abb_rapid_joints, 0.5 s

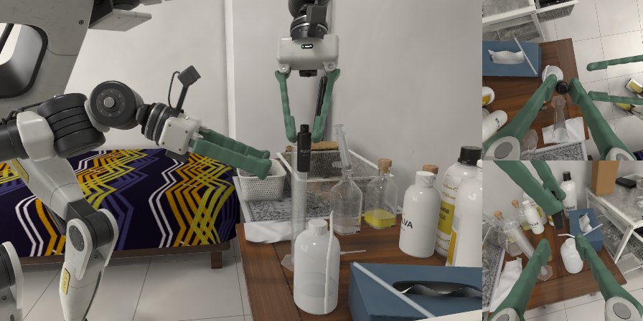R joints 62 -2 -61 93 16 -45 15, 640 190 261, 73 56 -39, 61 -80 0, 45. L joints 138 42 -110 92 -53 11 -101, 696 237 309, 18 -35 -92, -90 -43 -1, 22. Torso joints 236. Camera 966 -250 412, -62 74 -26, 77 64 -2
T_ROB_R: MoveAbsJ [62.0,-2.3,-61.1,93.2,16.2,-45.2,15.1], vmax, fine, tool0;
T_ROB_R: g_MoveTo 44.7;
T_ROB_L: MoveAbsJ [138.4,41.5,-109.6,92.0,-53.4,11.4,-100.8], vmax, fine, tool0;
T_ROB_L: g_MoveTo 21.8;
Set_torso [236.2];

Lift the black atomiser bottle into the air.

T_ROB_L: MoveAbsJ [137.9,41.3,-109.2,93.4,-53.2,10.4,-99.6], vmax, fine, tool0;
T_ROB_L: g_MoveTo 12.1;
